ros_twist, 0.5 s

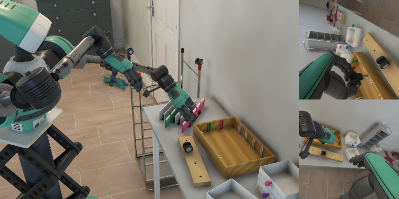R 427 57 395, 0 0 -100, 100 0 0, 96, tips 15 -12 123, 21 106 124, 4 106 125, -13 107 122, -28 104 102. L 652 207 201, 52 28 -81, -48 88 0, 31, tips 15 -22 124, 24 -68 126, 6 -67 125, -10 -42 56, -22 -41 51. Base. Camera 830 -941 927, -26 83 -49, 96 28 -3

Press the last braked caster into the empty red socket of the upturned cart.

right_twist: {linear: {x: 0.000, y: 0.000, z: 0.000}, angular: {x: 0.00, y: 0.00, z: 0.00}}
right_gripper: {position: 0.096}
right_thumb: {thumb_x: 0.000, thumb_y: 0.000, thumb_z: 0.000}
right_index: {index_x: 0.000, index_y: 0.000, index_z: 0.000}
right_middle: {middle_x: 0.000, middle_y: 0.000, middle_z: 0.000}
right_ring: {ring_x: 0.000, ring_y: 0.000, ring_z: 0.000}
right_little: {little_x: 0.000, little_y: 0.000, little_z: 0.000}
left_twist: {linear: {x: -0.137, y: 0.215, z: 0.093}, angular: {x: 0.01, y: 0.00, z: 0.02}}
left_gripper: {position: 0.016}
left_thumb: {thumb_x: 0.000, thumb_y: 0.000, thumb_z: 0.000}
left_index: {index_x: 0.000, index_y: 0.000, index_z: 0.000}
left_middle: {middle_x: 0.000, middle_y: 0.000, middle_z: 0.000}
left_ring: {ring_x: 0.000, ring_y: 0.000, ring_z: 0.000}
left_little: {little_x: 0.000, little_y: 0.000, little_z: 0.000}
cmd_vel: {linear: {x: 0.000, y: 0.000}, angular: {z: 0.000}}
